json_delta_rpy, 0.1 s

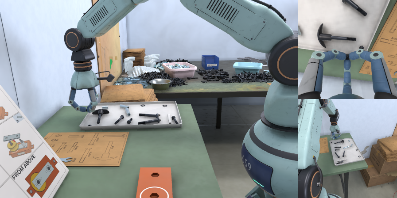R 505 -301 47, 0 1 -100, 49 87 1, 9, tips 0 -12 132, 11 6 132, -11 6 132. Base. Camera 416 561 351, -14 -94 -30, -99 16 -3

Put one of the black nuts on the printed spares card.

{"arm": {"position": {"x": 15.4, "y": 18.5, "z": -1.7}, "rotation": {"roll": 0.1, "pitch": 0.0, "yaw": -1.6}, "grip": 0.00}}
